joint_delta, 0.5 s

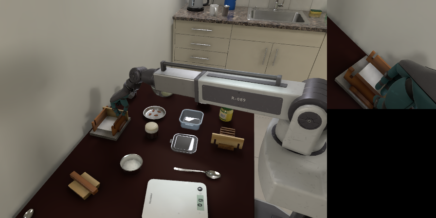R joints 9 83 163 16 -52 -28, 775 -58 89, -5 0 -100, 97 22 -5, 9, tips 15 35 122, 23 60 122, 5 58 123, -8 28 65, -17 31 56. Torso joints 625. Base. Camera 225 696 768, 32 -75 -58, -92 -40 0

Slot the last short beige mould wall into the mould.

R469509448335522795504t500499500i501501501m500504500r499503512l499501511 B500500500
